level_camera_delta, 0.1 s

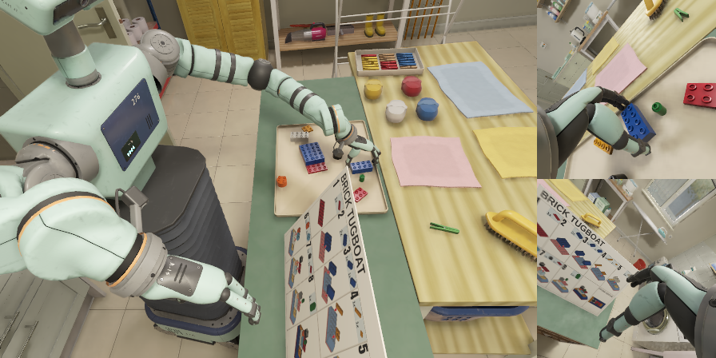R -111 396 149, -1 100 0, 98 1 -22, 81, tips 13 -10 103, 18 89 104, 3 90 105. L 211 718 686, -1 100 0, -100 -1 -10, 72, tips 13 3 104, 20 -82 106, 5 -82 105. Base. Camera 748, -8 74 67, 99 11 0

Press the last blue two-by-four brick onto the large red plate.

R500500500 L496503499500500500499i499501500m500500500 B500500500
